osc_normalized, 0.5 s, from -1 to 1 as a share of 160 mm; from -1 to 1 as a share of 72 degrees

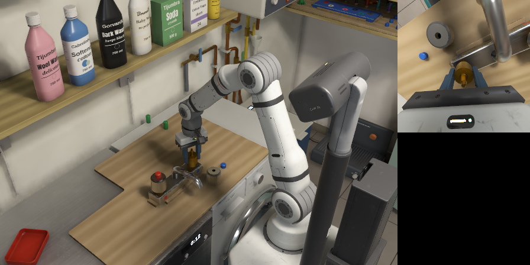R 511 -43 87, 0 0 -100, 35 94 0, 41. Base. Camera -306 886 1147, 51 -61 -61, -77 -64 0

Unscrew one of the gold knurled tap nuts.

[0.000, 0.000, 0.000, 0.001, 0.002, 0.002, -0.02, 0.000, 0.000, 0.000]
